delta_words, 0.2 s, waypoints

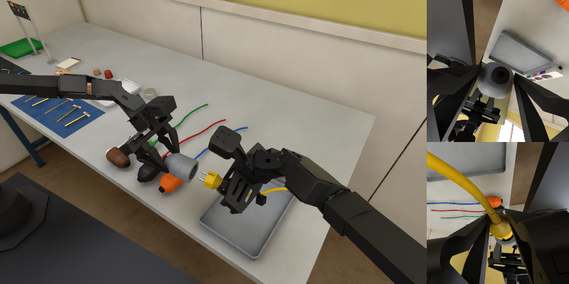R 11 476 353, -54 76 36, -48 8 -87, 23. L -107 465 412, 56 74 -37, 43 12 90, 48. Camera 1480, -1 70 72, 100 2 0

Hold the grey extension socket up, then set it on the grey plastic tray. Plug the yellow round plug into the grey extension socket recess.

R left 13 down 3 away 7 cw 1 tipleft 1 close 10 L tipaway 0 close 10
